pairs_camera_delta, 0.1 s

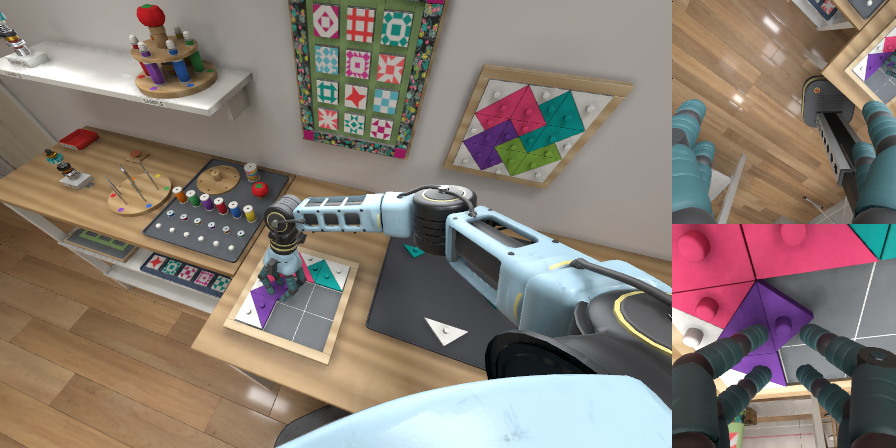R -135 163 678, -14 83 55, 90 34 -29, 22, tips 19 -19 131, 19 19 131, -19 18 131, -19 -18 130. L -515 -56 211, 0 61 79, 93 -28 22, 112, tips 19 66 131, 19 -66 131, -19 -66 131, -19 66 131. Base. Head -21 52. Camera 685, 0 -61 -79

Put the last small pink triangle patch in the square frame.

R: position x=+1 y=-4 z=-5 grip=-1 thumb thumb_x=+0 thumb_y=+0 thumb_z=+0 index index_x=+0 index_y=-1 index_z=+0 middle middle_x=+0 middle_y=+0 middle_z=+0 ring ring_x=+0 ring_y=-1 ring_z=+1 | L: position x=+0 y=+0 z=+0 rotation rx=+0.0 ry=-0.1 rz=+0.0 | base forward=+0 left=+0 turn_left=+0.0
